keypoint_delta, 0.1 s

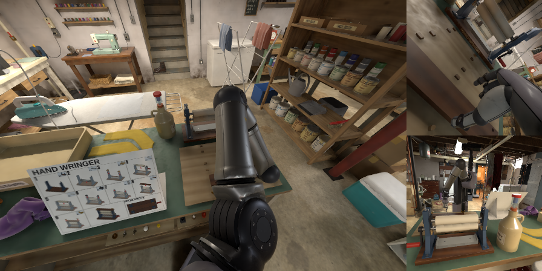R 198 604 348, -1 100 9, -19 -9 98, 48, tips 12 -2 104, 13 80 105, 6 37 62, -8 34 55. Base. Head -56 46. Camera 681, 0 72 70, 100 0 0

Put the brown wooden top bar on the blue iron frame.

R499503499500499505502500496t500500500i500500500m500500500r500500500 B500500500
